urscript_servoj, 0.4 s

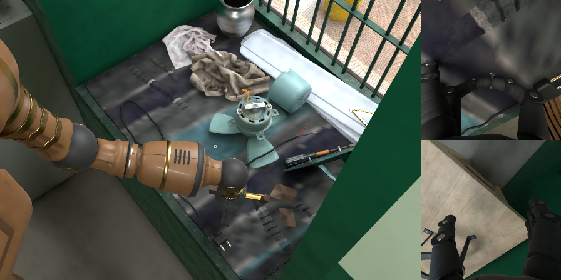R joints 26 0 89 0 -115 -90, 579 -237 276, 0 0 -100, 0 100 0, 126, tips 0 -75 145, 23 74 147, 0 74 147, -23 74 147. L joints 3 13 71 10 -74 79, 444 367 5, 1 6 -100, -13 -99 -6, 0, tips 0 9 129, 23 -91 138, 0 -5 130, -23 -91 138. Torso joints 888. Camera 445 -69 1093, -6 51 -86, 99 11 0
servoj([0.4570, -0.0003, 1.5506, -0.0006, -2.0079, -1.5707]) # right
rq_move(0) # right
set_thumb([0.000, -0.075, 0.145]) # right
set_index([0.023, 0.074, 0.147]) # right
set_middle([0.000, 0.074, 0.147]) # right
set_ring([-0.023, 0.074, 0.147]) # right
servoj([0.0578, 0.2348, 1.2443, 0.1803, -1.2994, 1.3756]) # left
rq_move(255) # left
set_thumb([0.000, 0.009, 0.129]) # left
set_index([0.023, -0.091, 0.138]) # left
set_middle([0.000, -0.005, 0.130]) # left
set_ring([-0.023, -0.091, 0.138]) # left
set_torso([0.888])

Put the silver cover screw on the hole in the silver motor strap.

servoj([0.0541, 0.2365, 1.2546, 0.1830, -1.3067, 1.3768]) # left
rq_move(254) # left
set_thumb([0.000, 0.007, 0.127]) # left
set_index([0.023, -0.086, 0.141]) # left
set_middle([0.000, -0.001, 0.128]) # left
set_ring([-0.023, -0.086, 0.141]) # left
